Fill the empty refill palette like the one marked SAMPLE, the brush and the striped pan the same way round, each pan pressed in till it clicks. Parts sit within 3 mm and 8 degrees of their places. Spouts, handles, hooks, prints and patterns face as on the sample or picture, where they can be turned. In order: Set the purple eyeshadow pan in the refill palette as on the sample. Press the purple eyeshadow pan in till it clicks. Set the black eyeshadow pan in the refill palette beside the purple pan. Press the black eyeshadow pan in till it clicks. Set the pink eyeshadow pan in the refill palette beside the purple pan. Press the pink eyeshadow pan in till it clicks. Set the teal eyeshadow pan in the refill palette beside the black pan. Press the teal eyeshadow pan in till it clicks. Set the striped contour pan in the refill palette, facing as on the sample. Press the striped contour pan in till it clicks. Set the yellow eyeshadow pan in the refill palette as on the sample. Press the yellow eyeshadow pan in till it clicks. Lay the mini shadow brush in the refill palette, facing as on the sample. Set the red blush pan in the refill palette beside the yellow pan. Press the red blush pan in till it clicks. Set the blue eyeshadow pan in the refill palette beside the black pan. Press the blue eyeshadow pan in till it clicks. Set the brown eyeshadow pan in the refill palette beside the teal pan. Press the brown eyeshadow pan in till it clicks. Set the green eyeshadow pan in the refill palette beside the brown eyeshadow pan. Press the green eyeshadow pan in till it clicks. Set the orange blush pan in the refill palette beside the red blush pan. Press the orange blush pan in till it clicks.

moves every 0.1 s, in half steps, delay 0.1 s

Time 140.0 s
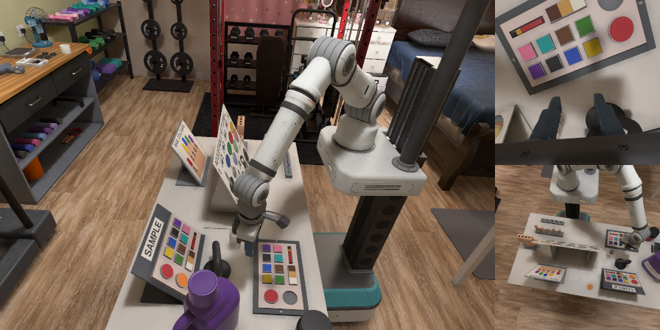C537 R511678392508600505465507407045e555558438

R400454521492548492500
R398458525492550494500
R398464529492550494500
R400468533490550496500
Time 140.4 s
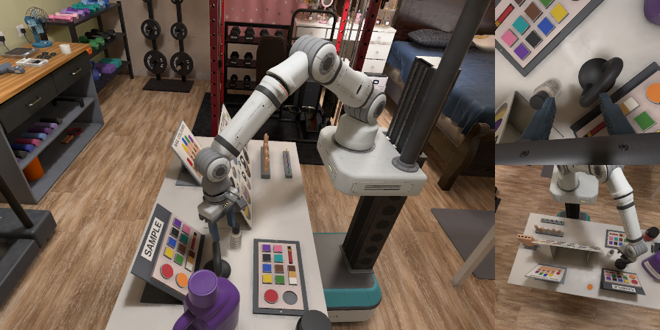C537 R488668397514599495432505427054e543561449

R400472541490550496500
R403474547490550496500
R407480557490550498500
R409484563490550500500
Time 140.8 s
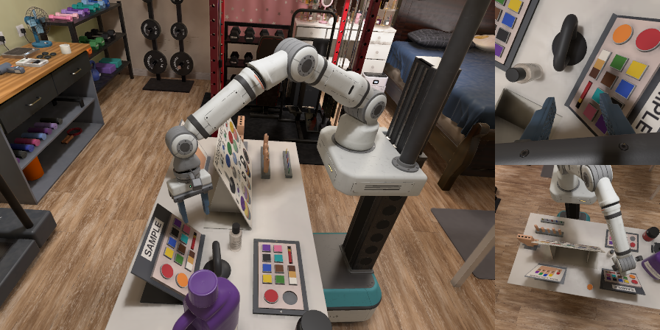C537 R470663405513598484412504452054e536564455

R417494573490548500500
R423508579490548500500
R431526583492546502500
R441542583492544502500
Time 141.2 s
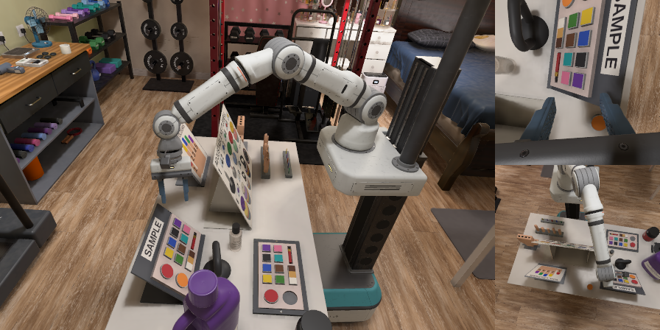C537 R453663420506596474401502485054e529567466

R453564575492540502500
R463582562494538502500
R471590544496526504500
R480590530498514502500
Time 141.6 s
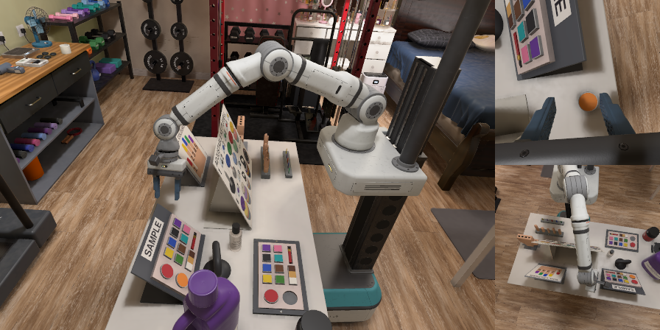C537 R443679436495595469401500514054e522574476

R486580520
R490566512
R492546506500500502500
R496530502
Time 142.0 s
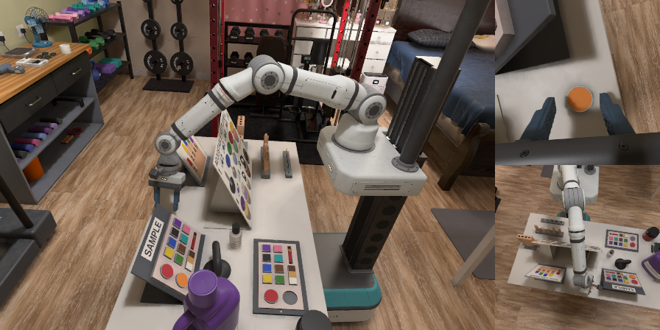C537 R441693439495595468401500516054e518583477

R498514500
R500504500
hold
hold
R500508498
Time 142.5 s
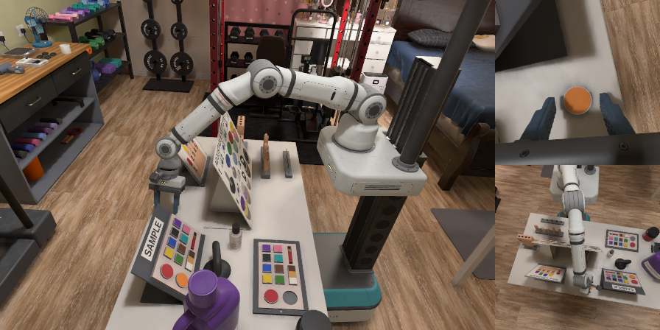C537 R440695439494595468401499516054e517586477

R498518496
R498526496
R498524498
R500518500
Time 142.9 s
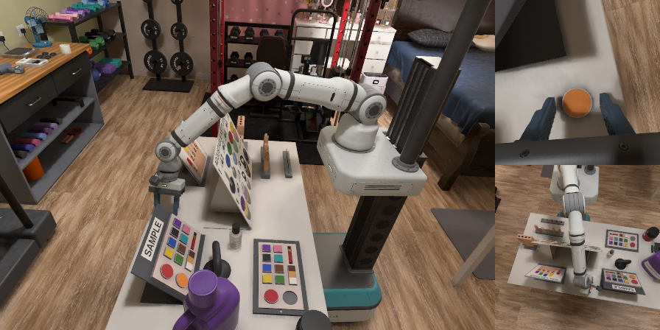C537 R440699438494595468401499516054e516590476

R500512500500500500481
R500506500
R502502500
R504500500
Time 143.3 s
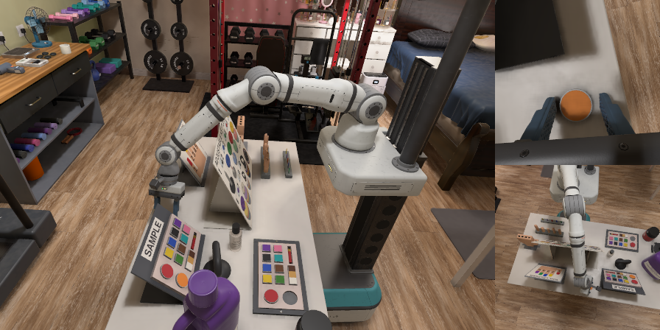C537 R440702438494595468401499516049e516591476

hold
R502498498
R502498500500500500495
hold
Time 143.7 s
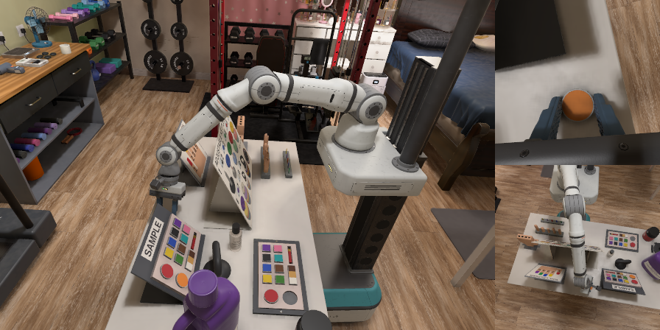C537 R440702438494595468401499516040e516591476

hold
R500482500500502500500
R502464500
R504440500502504498500
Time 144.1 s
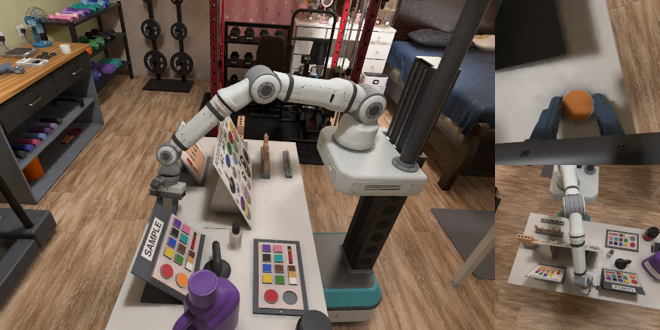C537 R441701438494595468401499517040e517590476

R510426500502506498500
R512406496502506498500
R518394492502508498500
R524388486502508496500
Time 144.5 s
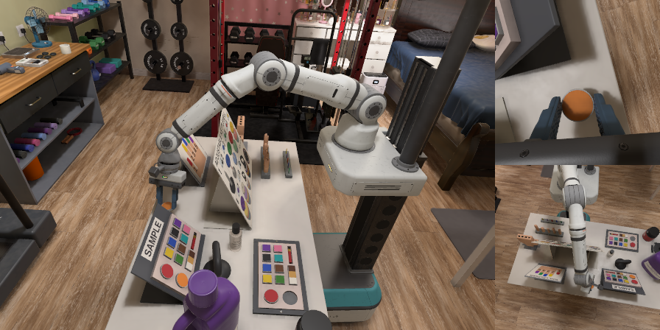C537 R442683438493595470402500521040e522573476

R530392478504508496500
R538400468504510496500
R547408455504510496500
R559424445502510496500
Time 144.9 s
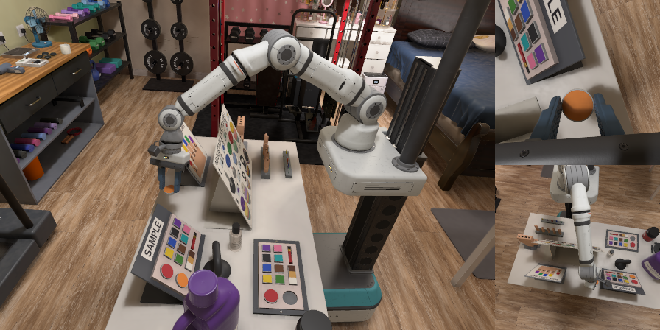C537 R448664433494596472404501527040e529562475

R569438439502510496500
R577460433502510496500
R583478429504510496500
R587498429504510496500
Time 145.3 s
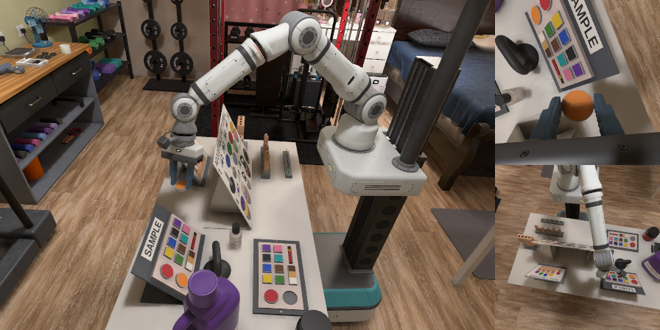C537 R461651421494596474406503534040e540549469

R589512431502508496500
R589526435500508496500
R589534439500508496500
R589540443500508496500
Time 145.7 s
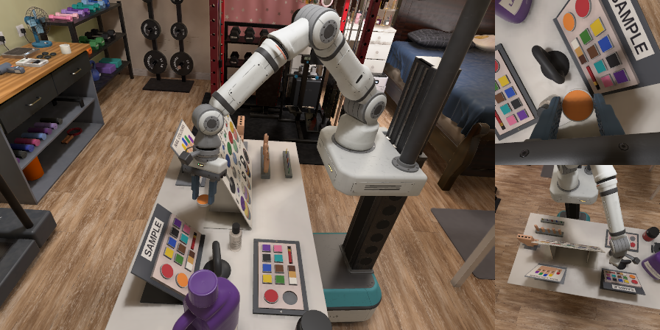C537 R479653407495597476409505540040e548544462

R589546445500508498500
R587550449
R585554451
R585558451498502500500
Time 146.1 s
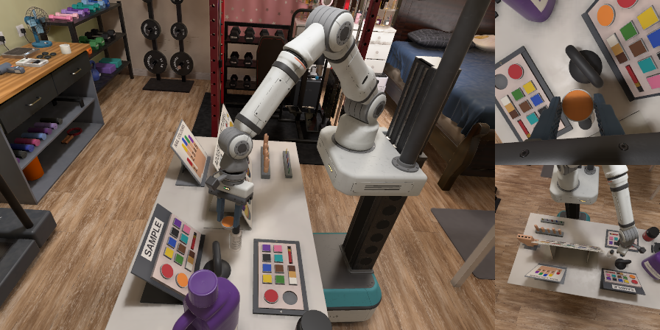C537 R498662395495597477411506545040e555544454

R583560453
R583562453
R581562453498500500500
R581564451
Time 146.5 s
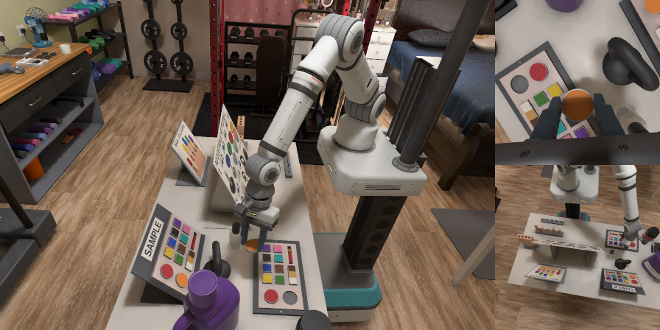C537 R515674386494597476411506546040e560547445

R579564451
R573560451
R565556453
R553546457
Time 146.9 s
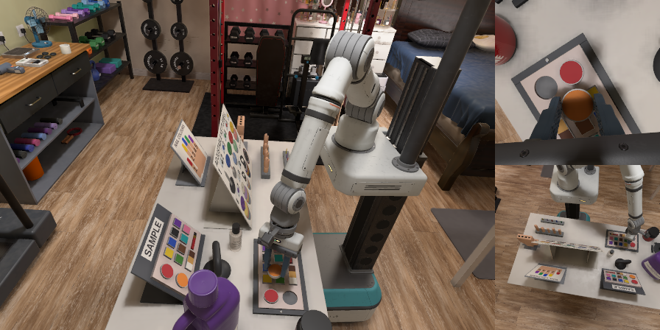C537 R531688375494597476411506546040e565554434

R544536463
R530524474498500500500
R520516482
R510508492
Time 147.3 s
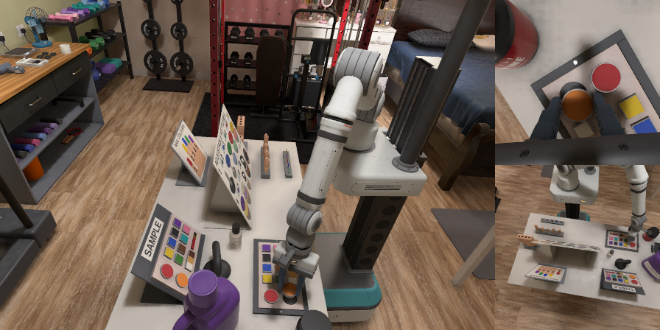C537 R541696368494597475411506546040e569561426

hold
hold
hold
hold
R498506498502500500500
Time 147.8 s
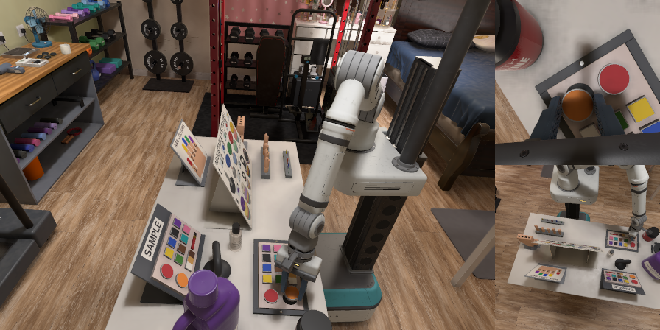C537 R542697367494597475411507546040e569561425

R496512498504500498500
R496516494
R494512494
R494506496
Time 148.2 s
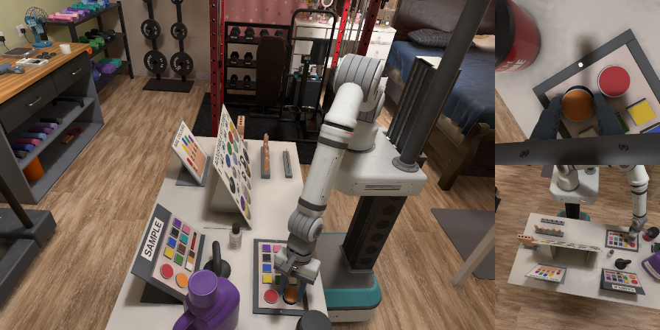C537 R541699366495597476411507546040e569564424

R492502498
R494504498
hold
R496504498
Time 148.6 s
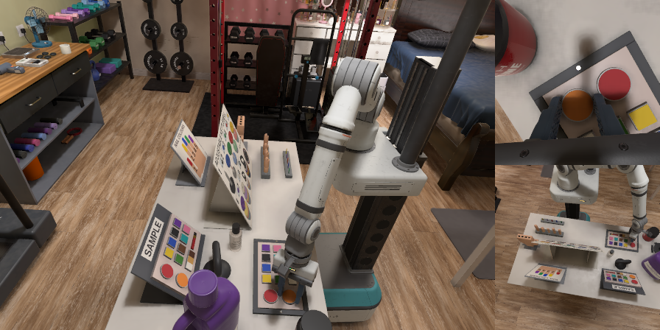C537 R540700366495597476411507546040e568565424

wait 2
R498504498500500500510
R498506498500500500507
R498504500
R494502502
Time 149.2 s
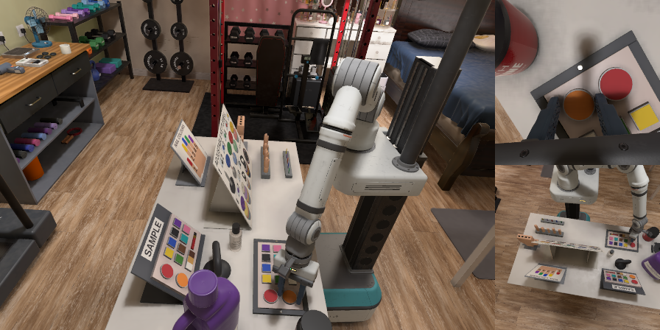C537 R541700365495597477411507546046e568565424

R498494500
R504486496
R526484484
R544490471
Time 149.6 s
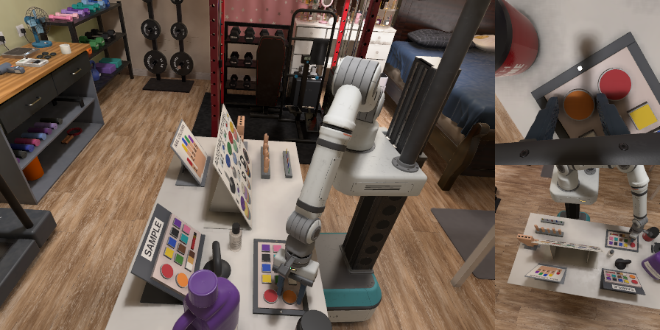C537 R541698365495597476411507546047e570563424

R534502476
R514512490
R500518500
R500522502
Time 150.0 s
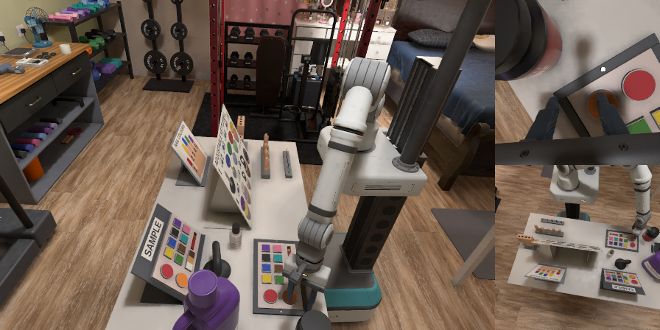C537 R547699361495597477411507546047e572564422

R500528500
R500534500
R500534500
hold
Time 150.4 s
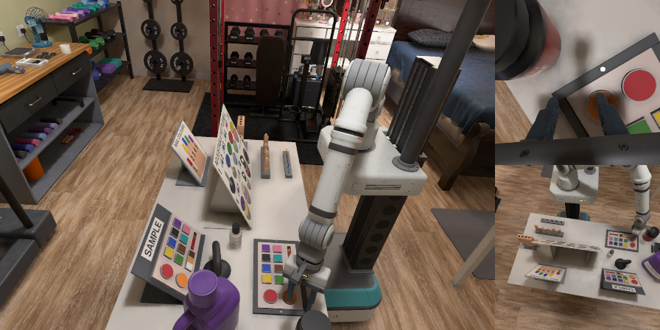C537 R547699361493597476411505546046e572565421

R500532500500498496500
hold
hold
R500516500
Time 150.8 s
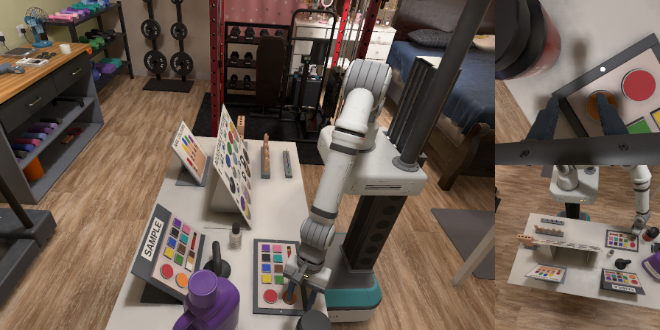C537 R547699361492597476411504546046e573565421

R498496502
R490470512498500494500
R474444524496500498513
R450434541492500502500
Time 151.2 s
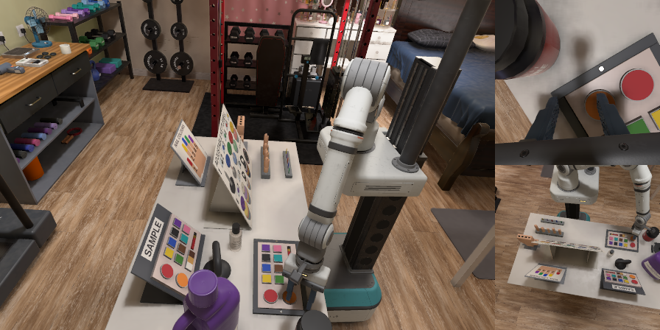C537 R546697362494597477411506546047e572563423

R429446553490500504500
R417468561488500506500
R419484565488500508500
R435494563490502510500
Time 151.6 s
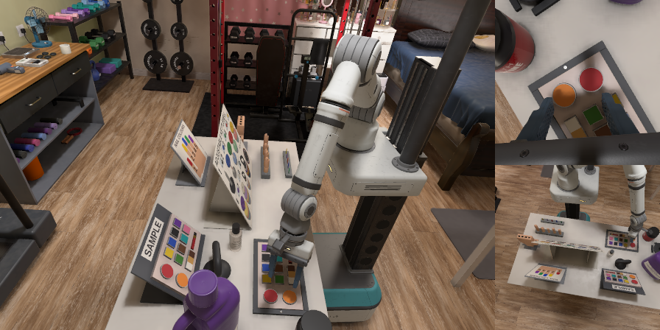C537 R531686374491595469411506545060e564553436

R451496559492500508500
R469496556496500506500
R479494556496500506500
R495490558
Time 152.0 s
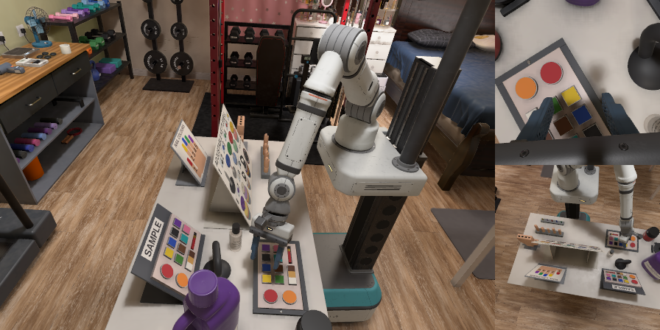C537 R522685385486593465411504546060e560550441

R509484562498500504500
R529476558500500504500
R545474553502500504500
R558476539502500504500
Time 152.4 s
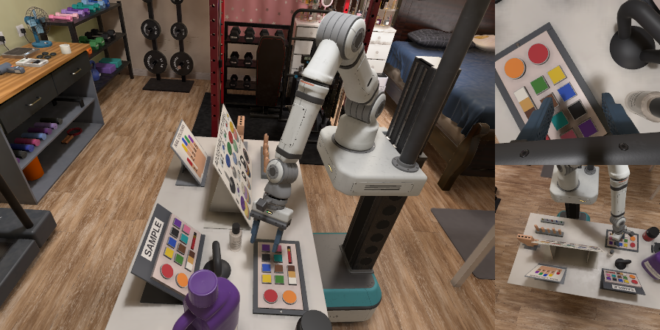C537 R523682397484592464411502546060e561544448

R564478527
R562484511
R556490499
R544498493
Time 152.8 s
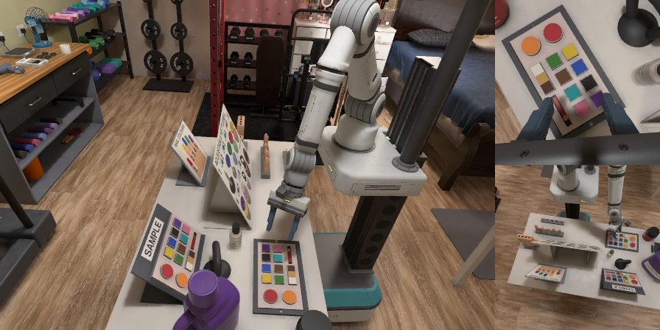C537 R537677403482592465411500546060e570536450

R530500492
R516500494
R506500498
hold
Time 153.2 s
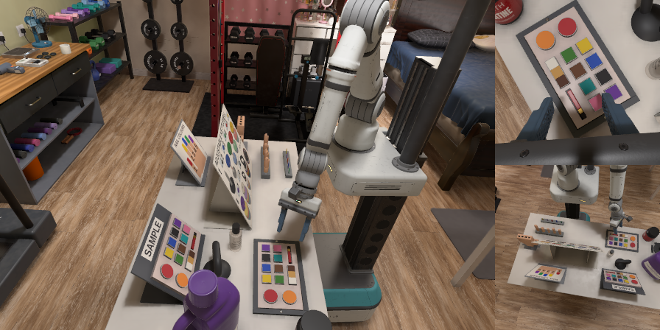C537 R542677402482592465411500546060e572536449

R500500500500500502500
R500500500
hold
hold
